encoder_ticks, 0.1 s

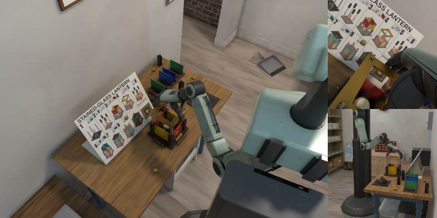R joints -48 13 108 19 -89 -25, 376 456 189, -3 1 -100, 20 98 0, 115, tips 19 -27 140, 28 136 144, 5 135 145, -16 135 141. Torso joints 747. Base. Camera -389 135 1285, 56 25 -79, 42 -91 1
1503,2202,3271,2267,1039,1763,115,19,-27,140,28,136,144,5,135,145,-16,135,141,747,0,0,2048

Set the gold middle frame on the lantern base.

1502,2197,3268,2267,1047,1761,115,15,-17,143,26,118,149,6,128,147,-15,128,143,747,0,0,2048
